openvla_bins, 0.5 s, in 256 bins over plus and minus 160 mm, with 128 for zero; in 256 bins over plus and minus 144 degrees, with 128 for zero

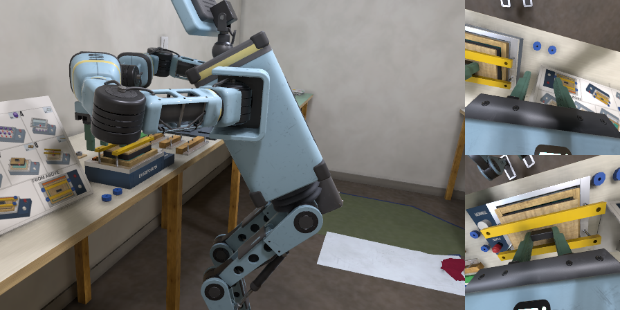R -338 -42 1217, -6 95 30, -32 26 -91, 39. L -368 -31 1034, -7 95 30, -31 26 -91, 46. Base. Camera 1250, 6 -95 -29

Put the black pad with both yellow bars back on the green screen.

127 133 131 128 128 128 68 128 128 128 128 128 128 107 128 128 128
